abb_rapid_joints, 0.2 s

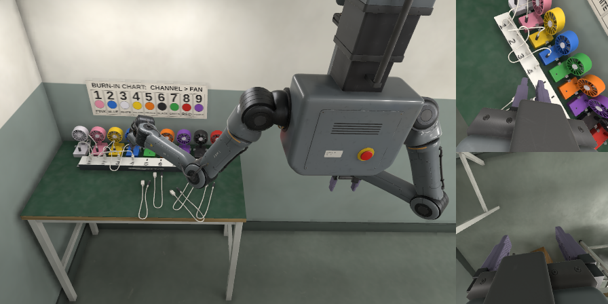R joints -25 26 -33 127 70 -97 -30, 219 -235 126, 0 0 -100, 0 -100 0, 94. L joints 4 24 48 81 -37 -63 41, 428 715 198, 41 36 -84, 74 -66 8, 20. Torso joints 598. Base. Camera -762 420 1133, 77 -9 -63, -7 -100 7
T_ROB_R: MoveAbsJ [-24.6,25.8,-32.8,126.9,70.5,-96.5,-29.9], vmax, fine, tool0;
T_ROB_R: g_MoveTo 94.0;
T_ROB_L: MoveAbsJ [4.2,24.4,47.7,80.5,-37.5,-62.8,41.5], vmax, fine, tool0;
T_ROB_L: g_MoveTo 19.8;
Set_torso [598.2];
Set_base [0.0,0.0,0.0];

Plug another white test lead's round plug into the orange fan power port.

T_ROB_L: MoveAbsJ [5.2,23.4,49.5,79.3,-34.4,-62.7,44.1], vmax, fine, tool0;
